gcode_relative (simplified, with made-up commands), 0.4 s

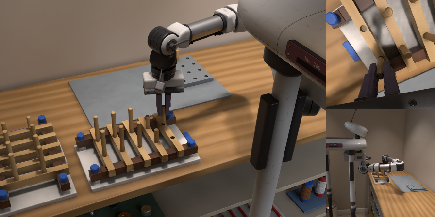R 517 233 110, 0 0 -100, 27 96 0, 11. Base. Camera -469 652 855, 76 -32 -57, -39 -92 0

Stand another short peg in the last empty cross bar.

G91 G1 X1.3 Y0.5 Z-8.0 A0.0 B0.0 C0.0 S0.0
